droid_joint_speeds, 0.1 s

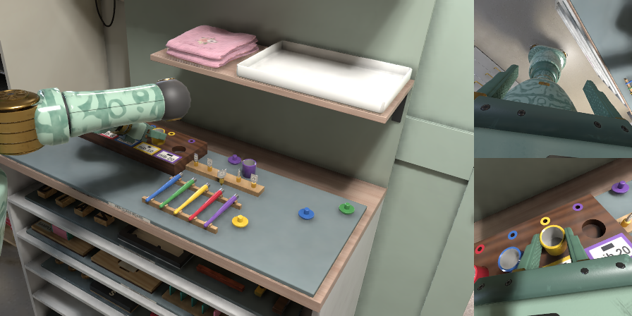R joints 92 67 -113 115 55 -107 -28, 501 -475 942, 51 -68 -53, -80 -60 0, 39. L joints 132 13 -87 100 164 -116 128, 349 -2 1213, 0 0 -100, 0 -100 0, 110. Torso joints 325. Base. Camera -735 -529 1609, 84 -13 -52, -12 -99 5

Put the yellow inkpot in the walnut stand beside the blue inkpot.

[-0.07, -0.04, -0.02, -0.05, -0.06, 0.04, 0.04, 0.73, 0.00, 0.00, 0.00, 0.00, 0.00, 0.00, 0.00, 0.00, 0.000, 0.000, 0.000, 0.00]
